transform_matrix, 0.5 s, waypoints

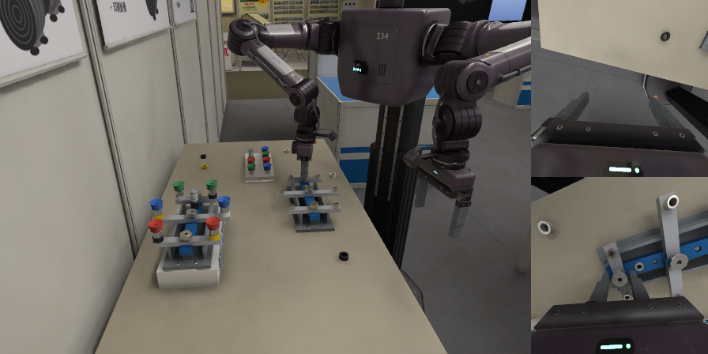R 292 -114 76, 0 -1 -100, 80 59 -1, 35. L 436 383 190, 0 0 -100, -52 -86 0, 110. Base. Camera 1149 624 609, -61 -66 -44, -73 68 -2
right matrix: -0.594 0.805 0.000 0.292 0.805 0.594 -0.012 -0.114 -0.010 -0.007 -1.000 0.076; gripper: 0.035
left matrix: 0.855 -0.518 0.000 0.436 -0.518 -0.855 -0.001 0.383 0.000 0.001 -1.000 0.190; gripper: 0.110
base: 0.000 0.000 0.000

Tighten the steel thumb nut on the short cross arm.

right matrix: -0.593 0.805 0.000 0.292 0.805 0.593 -0.012 -0.114 -0.010 -0.007 -1.000 0.075; gripper: 0.000
left matrix: 0.855 -0.518 0.001 0.436 -0.518 -0.855 0.000 0.383 0.000 -0.001 -1.000 0.190
